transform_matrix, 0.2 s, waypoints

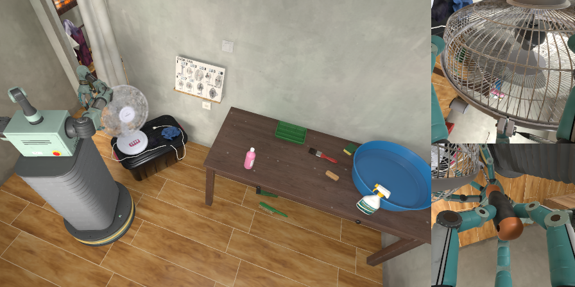R 503 -14 243, -44 11 -89, -55 75 36, 26, tips 0 -19 145, 19 12 146, -18 11 146. L 512 -63 24, 42 -88 -22, 76 21 62, 142, tips 0 89 142, 72 -42 144, -79 -47 140. Base. Camera -948 -871 1614, 61 -6 -79, -4 -100 4
right matrix: -0.707 -0.553 -0.440 0.503 -0.653 0.750 0.106 -0.014 0.271 0.363 -0.892 0.243; gripper: 0.026; thumb: 0.000 -0.019 0.145; index: 0.019 0.012 0.146; middle: -0.018 0.011 0.146
left matrix: 0.499 0.757 0.421 0.512 0.425 0.210 -0.881 -0.063 -0.755 0.618 -0.217 0.024; gripper: 0.142; thumb: 0.000 0.089 0.142; index: 0.072 -0.042 0.144; middle: -0.079 -0.047 0.140
base: 0.000 0.000 0.000

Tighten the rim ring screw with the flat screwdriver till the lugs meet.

right matrix: -0.707 -0.553 -0.441 0.503 -0.653 0.750 0.107 -0.014 0.272 0.363 -0.891 0.242; gripper: 0.011; thumb: 0.003 0.001 0.134; index: -0.024 -0.003 0.112; middle: 0.024 -0.004 0.112
left matrix: 0.499 0.758 0.421 0.512 0.424 0.209 -0.881 -0.063 -0.756 0.618 -0.217 0.024; thumb: 0.000 0.086 0.143; middle: -0.072 -0.041 0.144
